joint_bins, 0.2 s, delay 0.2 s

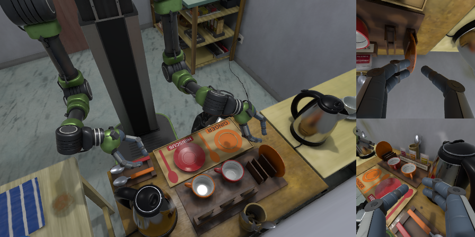R joints 1 -4 118 71 -100 41, 504 -36 199, 60 65 -47, 73 -68 0, 26, tips 0 -22 146, 12 21 146, -12 21 146. L joints 7 -2 114 -61 -79 -70, 550 422 162, 62 41 -67, -36 91 23, 21, tips 0 19 145, 12 -19 146, -12 -18 146. Torso joints 576. Base. Camera 871 -9 865, -58 18 -80, 33 94 -3

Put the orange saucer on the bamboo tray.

128 128 128 128 128 128 54 128 128 128 128 128 128 128 128 128 131 132 118 128 133 133 20 128 125 127 128 129 128 128 130 127 128 128 128 128
